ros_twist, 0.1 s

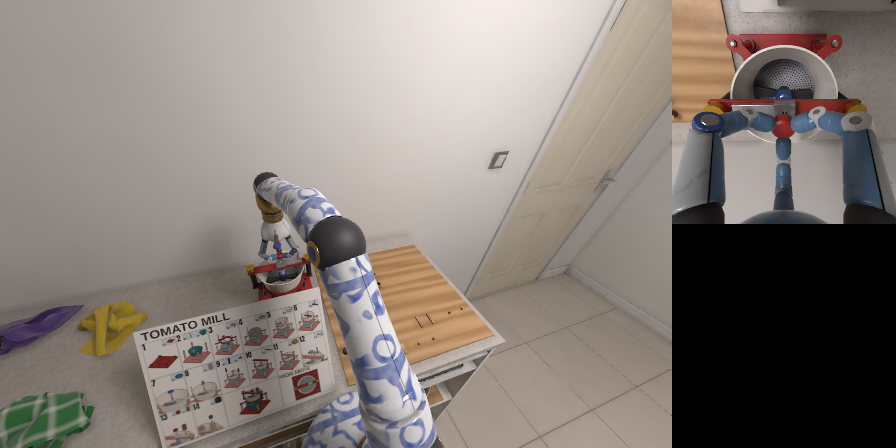R 601 142 1111, -1 2 -100, 51 86 1, 20, tips 0 -19 131, 15 8 130, -16 8 131. Base. Camera 24 125 1621, 78 -24 -57, -30 -96 0

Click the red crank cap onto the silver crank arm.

twist: {linear: {x: -0.006, y: 0.016, z: -0.054}, angular: {x: -0.04, y: -0.07, z: -0.01}}
gripper: {position: 0.005}
thumb: {thumb_x: 0.000, thumb_y: 0.000, thumb_z: 0.000}
index: {index_x: 0.000, index_y: 0.000, index_z: 0.000}
middle: {middle_x: 0.000, middle_y: 0.000, middle_z: 0.000}
cmd_vel: {linear: {x: 0.000, y: 0.000}, angular: {z: 0.00}}
